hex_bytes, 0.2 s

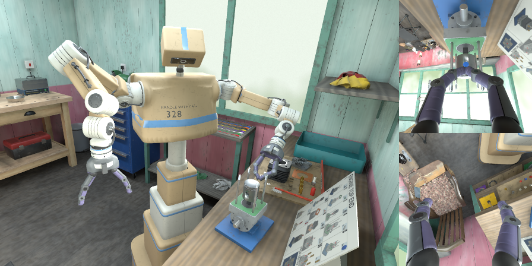R -278 477 628, 0 100 0, 88 0 48, 126, tips 0 -74 146, 0 74 147. L 267 474 782, -49 65 -58, 77 0 -64, 0, tips 0 6 145, 0 -6 146. Base. Camera 1519, 2 36 93, 100 -6 0

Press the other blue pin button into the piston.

8068077FB8008008000008008008008008008006C57E665E80E8097D4D888008BA82280071E838800800800
